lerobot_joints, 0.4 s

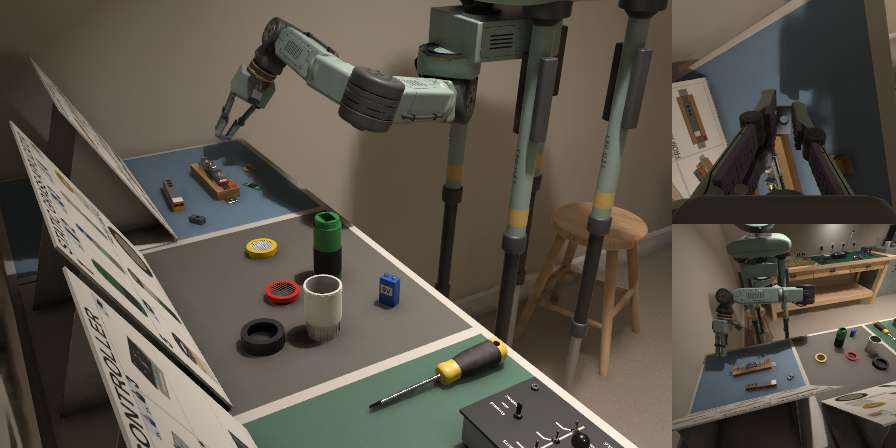R joints -44 102 74 129 -79 -79 12, 677 -192 922, 51 -23 -83, -83 12 -55, 14. Torso joints 582. Camera 939 1224 1404, -31 -83 -45, -94 35 0
{"j1.pos": -44.3, "j2.pos": 101.9, "j3.pos": 73.9, "j4.pos": 129.1, "j5.pos": -78.6, "j6.pos": -79.3, "j7.pos": 11.8, "grip.pos": 12, "t1.pos": 582.1}

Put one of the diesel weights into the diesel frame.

{"j1.pos": -47.4, "j2.pos": 97.4, "j3.pos": 70.3, "j4.pos": 118.4, "j5.pos": -90.9, "j6.pos": -81.5, "j7.pos": 15.4, "grip.pos": 0, "t1.pos": 582.1}
